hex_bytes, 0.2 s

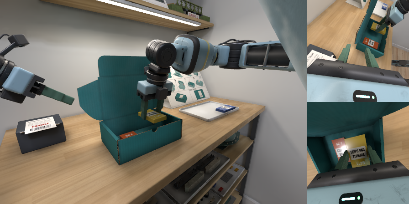R -9 174 479, -15 97 21, 80 -1 60, 54. L -246 91 378, 51 57 64, 78 1 -63, 44. Base. Camera 1086, 0 26 96, 100 1 0

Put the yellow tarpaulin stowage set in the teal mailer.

77B7D7A1180080080093D800800800800800800999800800800
